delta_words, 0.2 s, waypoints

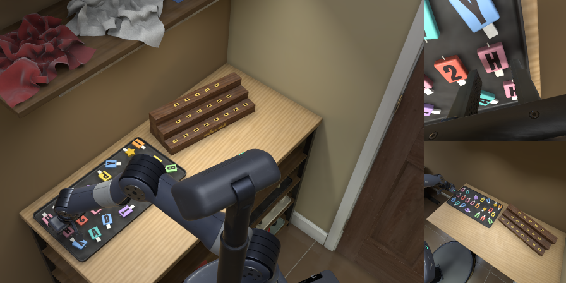R -428 1415 880, -25 94 23, -65 1 -76, 38. Base. Camera 1461, 3 74 67, 100 -4 0

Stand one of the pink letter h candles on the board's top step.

R left 1 down 12 away 1 tipaway 0
